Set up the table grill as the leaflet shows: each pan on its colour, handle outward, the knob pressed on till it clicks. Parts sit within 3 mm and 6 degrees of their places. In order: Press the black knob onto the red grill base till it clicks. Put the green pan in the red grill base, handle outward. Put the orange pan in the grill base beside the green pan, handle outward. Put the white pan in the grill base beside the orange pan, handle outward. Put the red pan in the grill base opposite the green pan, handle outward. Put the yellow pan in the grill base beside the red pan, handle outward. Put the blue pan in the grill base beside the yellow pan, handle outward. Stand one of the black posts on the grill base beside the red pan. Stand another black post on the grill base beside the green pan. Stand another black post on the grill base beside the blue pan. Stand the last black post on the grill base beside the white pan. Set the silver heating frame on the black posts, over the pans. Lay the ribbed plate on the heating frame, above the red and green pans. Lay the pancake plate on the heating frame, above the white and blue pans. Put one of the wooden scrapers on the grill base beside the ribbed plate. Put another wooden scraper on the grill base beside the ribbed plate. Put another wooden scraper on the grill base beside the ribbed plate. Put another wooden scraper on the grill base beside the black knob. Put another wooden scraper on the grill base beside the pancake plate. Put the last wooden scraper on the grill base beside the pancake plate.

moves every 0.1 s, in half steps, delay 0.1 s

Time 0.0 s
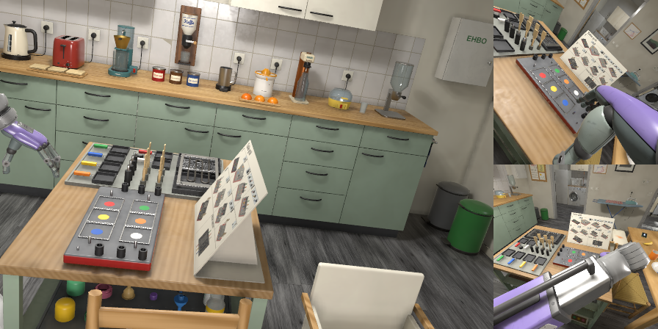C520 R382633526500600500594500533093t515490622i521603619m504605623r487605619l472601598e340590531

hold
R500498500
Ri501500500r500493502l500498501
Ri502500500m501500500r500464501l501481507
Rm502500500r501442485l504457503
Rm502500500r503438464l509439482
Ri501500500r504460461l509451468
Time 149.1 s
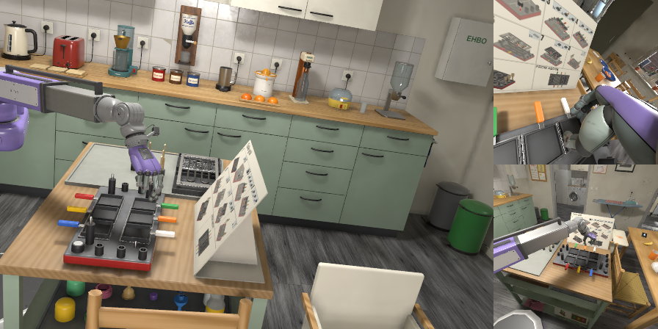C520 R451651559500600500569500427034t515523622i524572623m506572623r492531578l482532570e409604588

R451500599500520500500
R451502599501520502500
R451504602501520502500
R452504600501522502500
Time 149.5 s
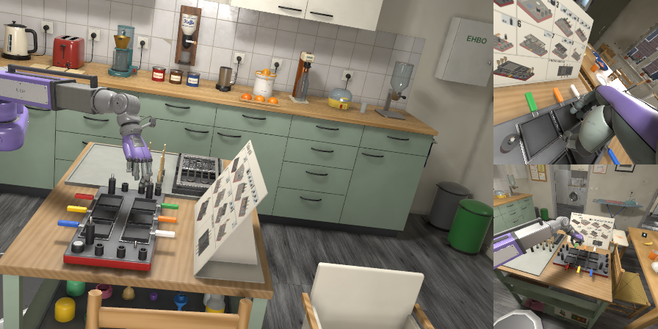C520 R440651580501600500557500418034t515523622i524572623m506572623r492531578l482532570e400604610

R453504602501522502500
R455504600500522503500
R456504602501524502500
R460504604501524502500
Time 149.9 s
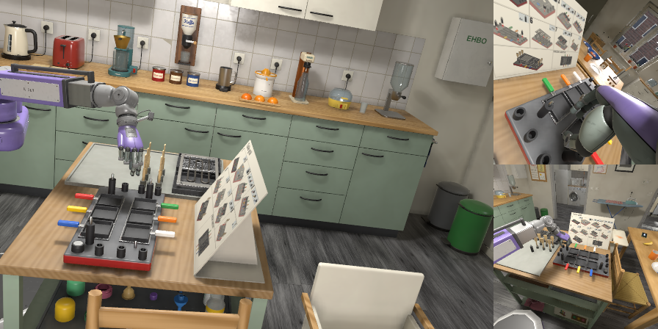C520 R430653601500600499543499410034t515523622i524572623m506572623r492531578l482532570e392606631

R466506604501524502500
R470506606501524502500
R473506609501526502500
R479506609501526502500
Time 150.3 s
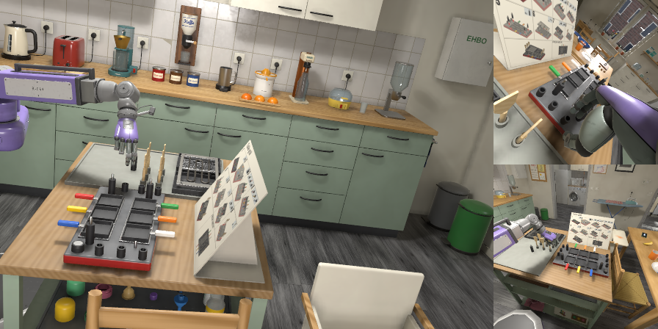C520 R423654624501600499526499403034t515523622i524572623m506572623r492531578l482532570e387607652

R484506609501524502500
R485506611501524502500
R490508610501524502500
R494510609503524503500
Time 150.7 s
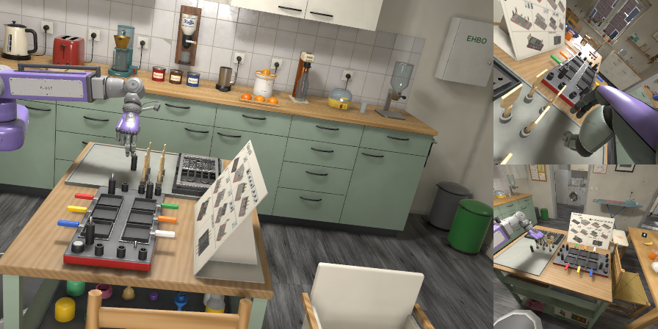C520 R419655647501600499508499400034t515523622i524572623m506572623r492531578l482532570e388608672

R496512607503524503500
R498516598503520500500
R498522568503514500500
R499526538
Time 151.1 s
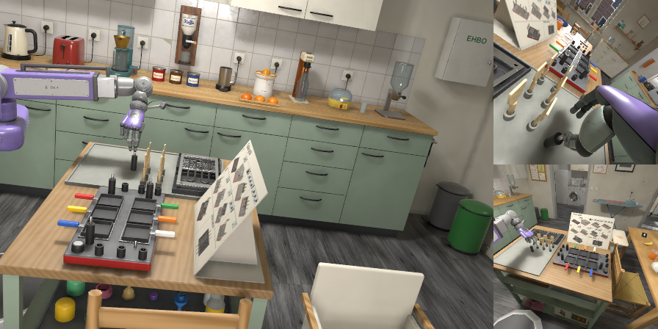C520 R418658668501600499492499400034t515523622i524572623m506572623r492531578l482532570e391610690

R499518514501504502500
hold
hold
hold
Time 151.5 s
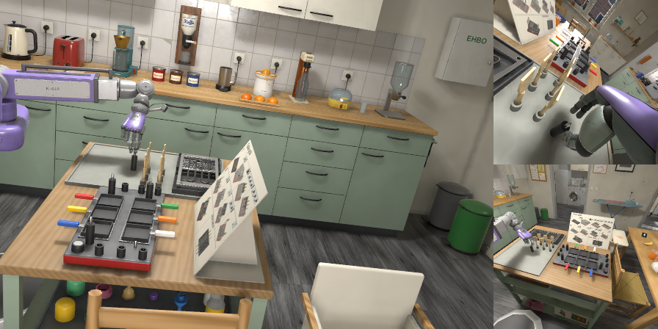C520 R418661671500600499490499401034t515523622i524572623m506572623r492531578l482532570e392613694

hold
hold
R500500497
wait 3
R500518497
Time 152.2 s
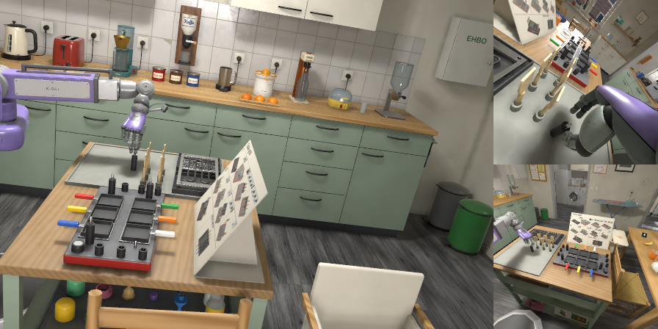C520 R418662671500600500490500401034t515523622i524572623m506572623r492531578l482532570e393613694

R500536497503498500500t500501500m500499500
R500544497t500502500i500501500
R499540498t500507499i499498500m500497499r500499498l501500499
R499528498t499500500i500499500m500499500r499500500l501500500
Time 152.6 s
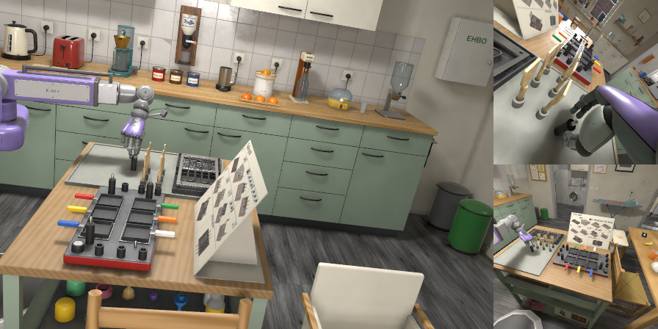C520 R418668671500600501490501400033t515524622i524572623m506572623r492531578l482532570e393618693

R500514500t500502500m500499500r500500499
Rt500497501m500501501r500500501l500500501
hold
Rt500500501m500499500
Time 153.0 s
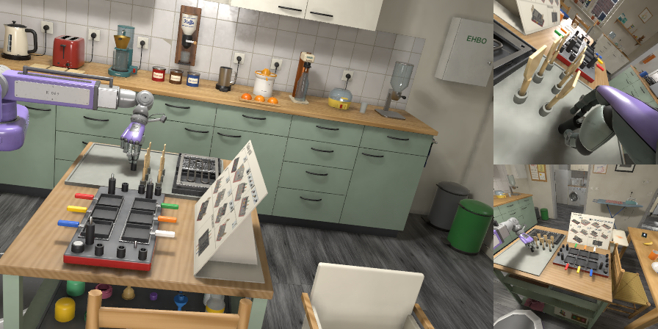C520 R418672671500600501490501400031t515525622i524571623m506571623r491531578l482532570e393622693

Rt500505500i500497500m500495500
Rr500500499
Rt500506499i500497500m500495500
Rt500505500i500497500m500495500
Rt500504500i500497500m500495500
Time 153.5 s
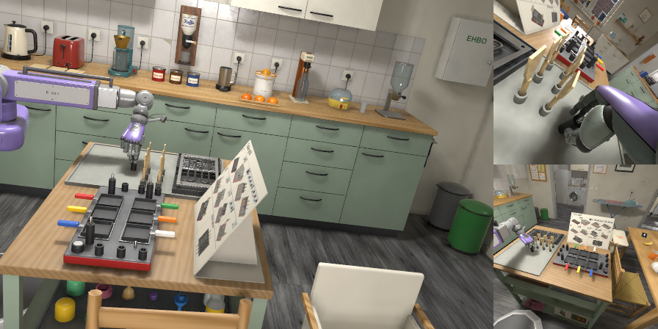C520 R418672671500600501490501400022t515530622i524569623m506566623r491531578l482532570e393622693

Rt500499500i500497500m500499500
Ri500497500
Ri500497500
Ri500497500
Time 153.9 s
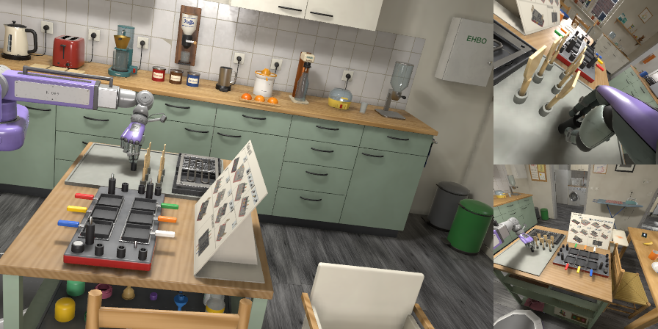C520 R418672671500600501490501400019t515530622i524565623m507564623r491531578l482532570e393622693

Ri500496500
hold
Ri500496500
Rt500501500i499500500m500499500
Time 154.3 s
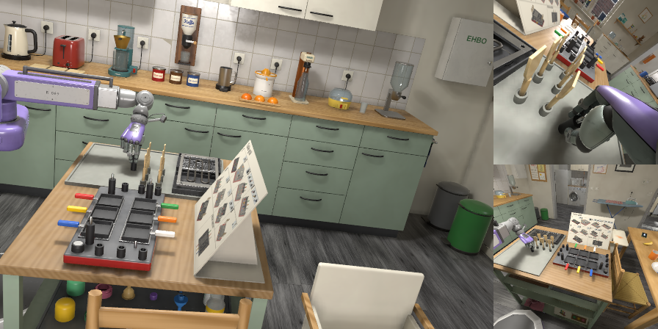C520 R418672671500600501490501400018t515530622i524561623m506564623r491531578l482532570e393622693

Rt501509498i499497500m500496499r500500498l501500499
Rt501513496i499496499m500494498r500499496l502499496
hold
Rt501513495i499493498m499493497r500499496l502499496
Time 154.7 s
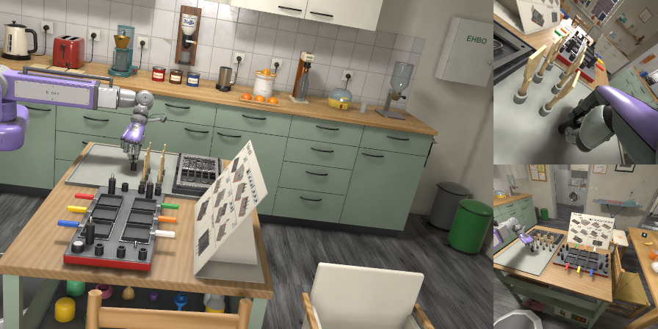C520 R418672671500600501490501400016t515531622i523561623m507563623r492531577l482532569e393622693

Rt501514495i499492498m499492497r500499496l502499496
Rt501515495i499491498r500499496l501499496
Rt501516494m500491496r500499496l501499496
R499494498t501517494r500499496l501500497
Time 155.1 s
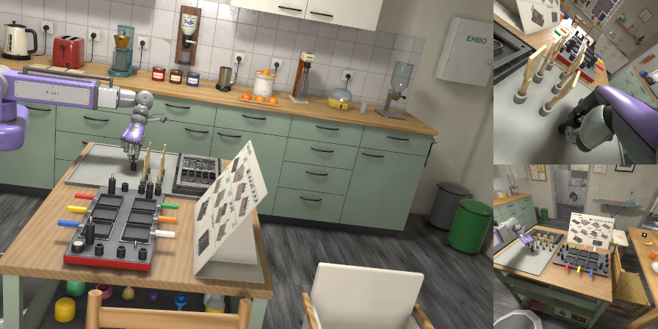C520 R418672671500600501490501400014t515532622i524560622m506563623r492530573l484530563e393622693

R499476496i498492498r500499496l501500497
R501456489t502518493r500499496
R507440465500494500500t502519493m499491496r500499496l500500498
R513434438500488500500r500500496l500501499
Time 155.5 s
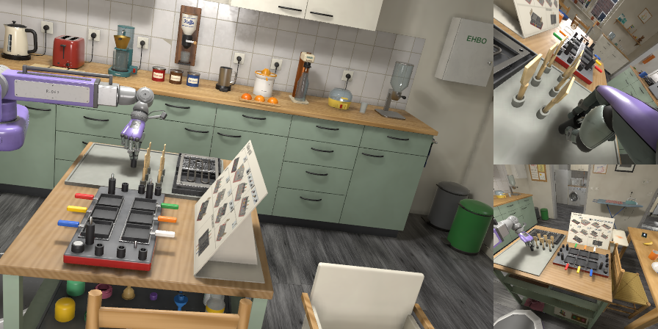C520 R418667670500600501490501400014t515532622i524559622m507562622r492529569l484530559e393618693

R517446416500484500500t502520492i498491498m499490496l500501499
R522462404499482498500t502523490i498490497m500489495r500500497l500501499
R523476395499482498500r500500497
R523484392499480498500
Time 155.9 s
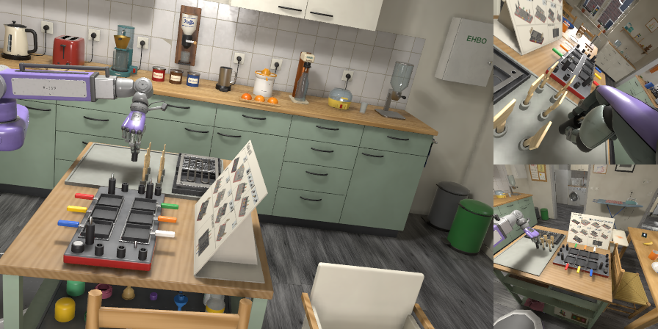C520 R422656654500600501501501400013t515532622i523559622m506562622r492528566l483531557e393609679

R523492392499480498500t502522491i498489497
R523496392499480498500
R524498394499480498500
R523500395497480500500
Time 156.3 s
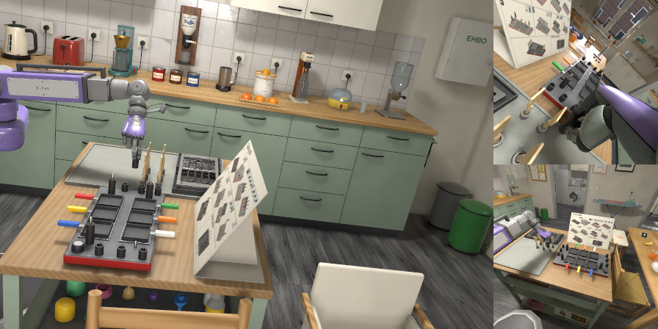C520 R427654631500600501516501401013t515532622i523559622m507562622r492528565l483531556e395607660

R523500392499480498500
R523500392499480498500
R523502392499480498500
R524502394497480497500
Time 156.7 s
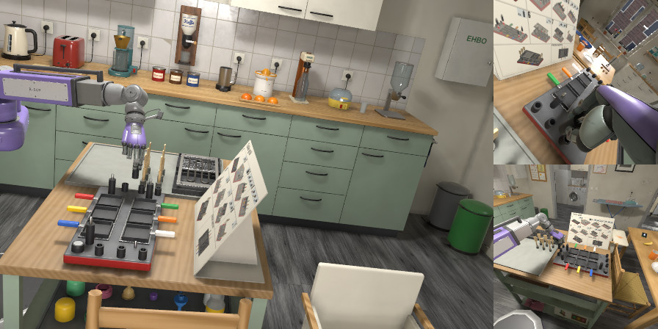C520 R432654608499600501530501405013t515532622i523559622m507562622r492528564l483531556e397606640

R523500392497480497500
R523500392499480498500
R523502392499480498500
R524502394499480498500
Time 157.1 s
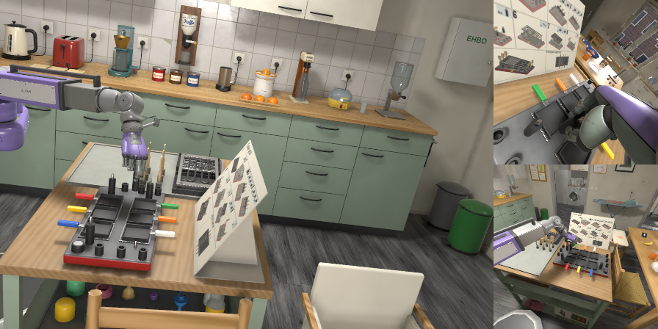C520 R438654585499600501544501410013t515532622i523559622m507562622r492528564l483531556e400606619

R524500394499480498500
R524500394499480498500
R524500394499480498500
R524502394499480498500
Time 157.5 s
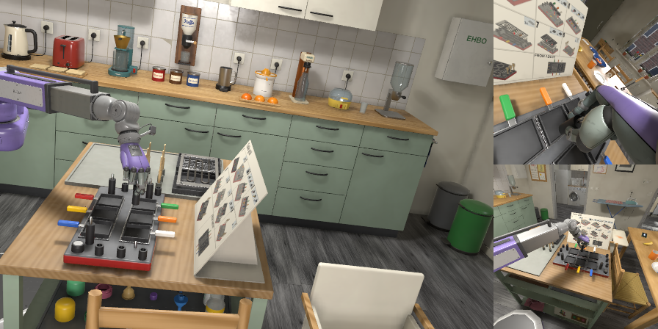C520 R443654563499600500557501418013t515532622i523559622m507562622r492528564l483531556e403606597

R524504394500480497500
R523504395500480497500
R521506397499482498500
R520512408499484498500
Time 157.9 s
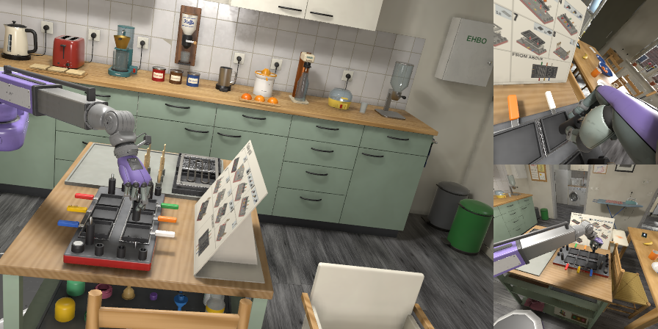C520 R448655540500600500569500427013t515532622i523559622m507562622r492528564l483531556e407607573

R516518436499488498500
R508520464499492498500
R504514486
hold
